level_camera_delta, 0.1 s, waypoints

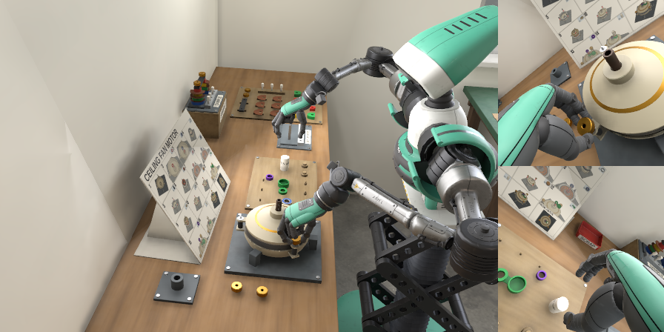R 162 775 1488, 0 100 -1, -100 0 9, 56, tips 15 11 124, 24 82 125, 7 82 126, -10 40 66, -21 39 60. L 149 821 996, 1 100 0, 100 -1 -2, 19, tips 15 -30 124, 24 -65 125, 5 -63 125, -10 -42 56, -22 -42 51. Base. Camera 926, 2 52 85, 100 -3 0

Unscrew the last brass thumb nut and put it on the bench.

R500501501500501500501t500500500i500500500r500500499l500500500 L501500502499469501485t505481494i498511497m500508496r500501501l500500500 B500500500
